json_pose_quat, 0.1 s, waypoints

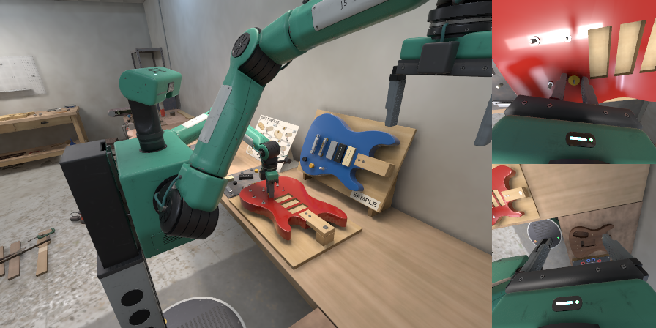R 387 -569 543, 0 0 -100, 0 -100 0, 110. L 504 39 81, 0 0 -100, -32 -95 0, 29. Base. Camera -19 -737 655, 42 81 -41, 87 -49 -6
{"right": {"position": [0.387, -0.569, 0.543], "rotation": [0.001, -1.000, 0.000, 0.001], "gripper": 0.110}, "left": {"position": [0.504, 0.039, 0.081], "rotation": [0.000, -0.987, 0.161, 0.000], "gripper": 0.029}, "base": [0.000, 0.000, 0.000]}

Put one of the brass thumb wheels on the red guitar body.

{"right": {"position": [0.388, -0.569, 0.542], "rotation": [0.000, -1.000, 0.000, 0.001]}, "left": {"position": [0.504, 0.038, 0.082], "rotation": [0.001, -0.960, -0.281, 0.001]}}
